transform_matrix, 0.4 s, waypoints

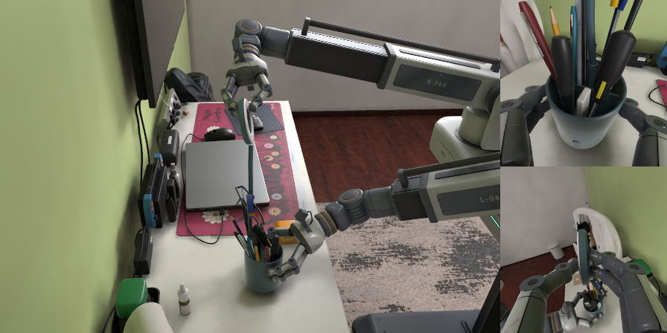R 676 -23 419, 5 96 -28, 97 -11 -22, 10, tips 0 -13 145, 12 14 146, -12 14 146. L 636 72 77, 88 32 -35, 34 -94 -1, 81, tips 0 51 146, 12 -47 147, -12 -47 147. Camera 705 791 820, -4 -83 -56, -100 4 0
right matrix: 0.244 0.969 0.046 0.676 0.265 -0.112 0.958 -0.023 0.933 -0.222 -0.284 0.419; gripper: 0.010; thumb: 0.000 -0.013 0.145; index: 0.012 0.014 0.146; middle: -0.012 0.014 0.146
left matrix: 0.331 0.335 0.882 0.636 0.103 -0.942 0.319 0.072 0.938 -0.015 -0.346 0.077; gripper: 0.081; thumb: 0.000 0.051 0.146; index: 0.012 -0.047 0.147; middle: -0.012 -0.047 0.147

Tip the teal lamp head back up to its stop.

right matrix: 0.241 0.969 0.047 0.675 0.265 -0.112 0.958 -0.022 0.934 -0.219 -0.284 0.417; gripper: 0.011; thumb: 0.000 -0.015 0.145; index: 0.012 0.015 0.146; middle: -0.012 0.016 0.146
left matrix: 0.326 0.337 0.883 0.636 0.110 -0.942 0.318 0.071 0.939 -0.006 -0.344 0.079; gripper: 0.066; thumb: 0.000 0.021 0.142; index: 0.012 -0.023 0.144; middle: -0.012 -0.025 0.144
